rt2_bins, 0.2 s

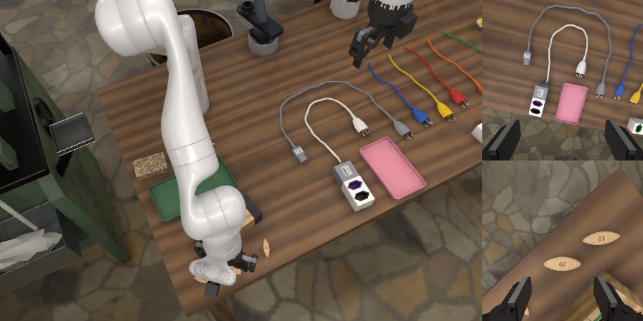R 540 -554 924, 0 0 -100, -82 -57 0, 66. L 454 -74 1203, 0 0 -100, 0 100 0, 85. Camera 778 -645 1819, -42 27 -87, 62 78 -5

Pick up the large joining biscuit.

0 128 128 127 128 128 128 57 128 128 128 128 128 128 0
